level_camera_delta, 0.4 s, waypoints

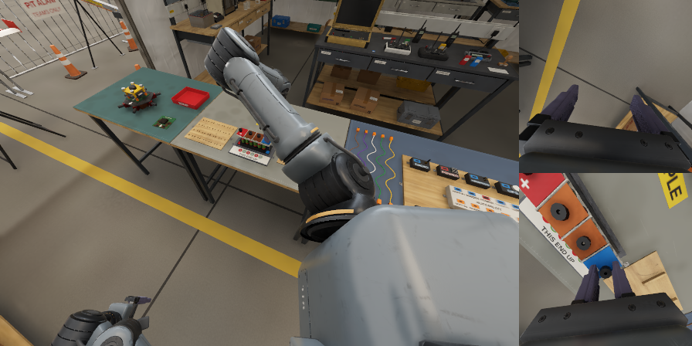R 50 615 640, 0 100 0, 73 0 68, 26. L -375 695 -71, 0 100 0, -8 0 -100, 94. Base. Head -85 55. Camera 715, 0 82 57, 100 0 0

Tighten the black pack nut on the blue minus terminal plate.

R500499500500403500500 L500500500 B500500500 E500500
